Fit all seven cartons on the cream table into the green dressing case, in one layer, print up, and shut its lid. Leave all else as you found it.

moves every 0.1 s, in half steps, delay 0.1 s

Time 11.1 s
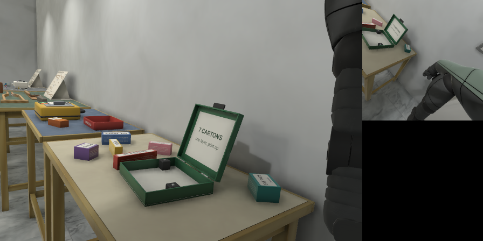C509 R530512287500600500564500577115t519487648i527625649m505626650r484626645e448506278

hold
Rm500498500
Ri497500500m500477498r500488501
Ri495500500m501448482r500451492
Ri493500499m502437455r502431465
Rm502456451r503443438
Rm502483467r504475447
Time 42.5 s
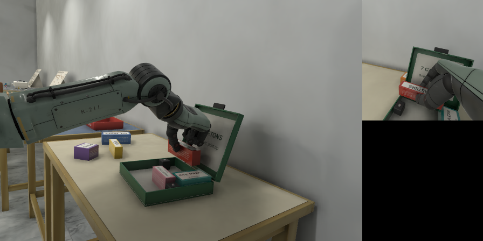C509 R507547424493587550587481545010t519536648i521575650m508554576r487551567e414520335

R501516498
R501516498
R501514496
R501514496
R501516498
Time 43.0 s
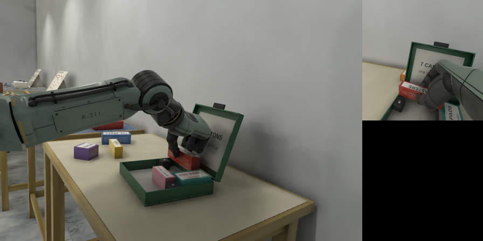C509 R507551423492586550588483545010t519536648i521575650m508554576r487551567e414520335

R497520500502500494500
R496520499505500489500
R496518499505500489500
R497516498506500492500
R498510499
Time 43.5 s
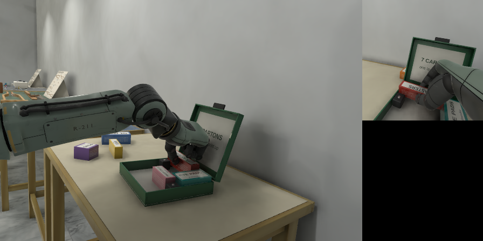C509 R507556423497585552587476544010t519535648i521575650m508554576r487551567e411521333

hold
hold
hold
Rt502508498i501492498
R500500500502500501500t501500500i500499500
R500500500500500500500t500499500i500501500
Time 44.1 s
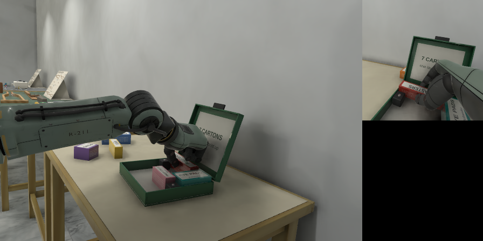C509 R507557423498584554586474544011t520535649i521576650m508554576r487551567e410521333

hold
Rt500500499i500501500
R498498499502500501500t500499500
R498496499t500496500i499504500
R498492499
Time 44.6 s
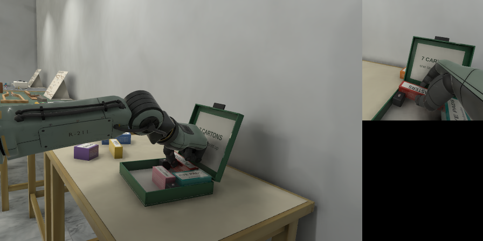C509 R507557423498584554586474544014t519532648i521578651m508554576r487551567e410521332

R497480500t500498500m500500502r500499502
R496468502t500501500m500499507r500499506
R484462516500500503500t500501500m500500506r500499506
R469462534499500504500m499500505r500499507
R448474557499500509500m499501504r500499506
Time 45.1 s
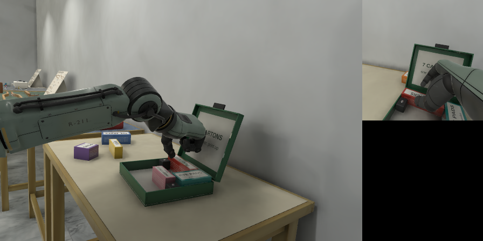C509 R504550425497584554587475543018t519530649i520582651m508554582r487550573e409521333

R430486573499500512500m500500503r500499505
R419494578498500513500m500500503r500499503
R412496577500502514500
R408498575500502514500m500500502
R405498570500500514500m500500502
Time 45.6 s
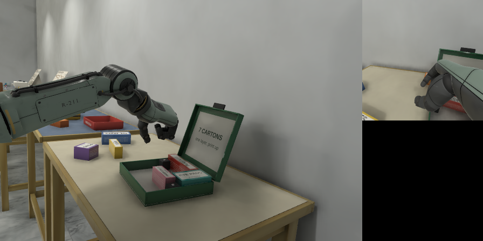C509 R483547445488584553590486542018t519530649i520582651m508553587r487548580e407521337

R403498566500500514500
R402500560500500514500m500499502
R408506551501500513500
R421512540502500511500
R444520527501500508500
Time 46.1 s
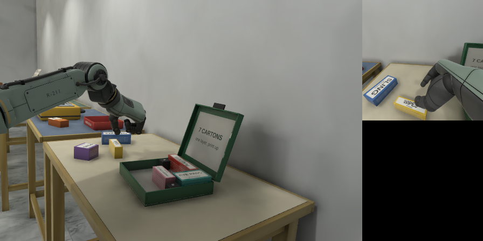C509 R457547461478582553591497541017t519530649i520582651m508552589r487548580e403521341

R468520514
R487514505500500503500
hold
hold
hold
hold
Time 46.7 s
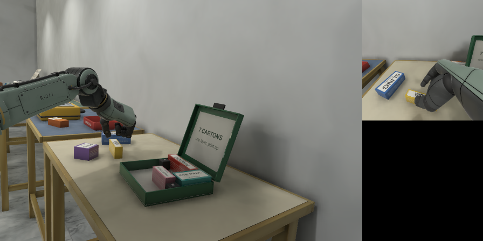C509 R450551464476581554591500541017t519530649i520582651m508552589r487548580e401521341

R500510500t500497500i500502499
R500520500t500496500i500504499
R500528500
R500530500
R501528498
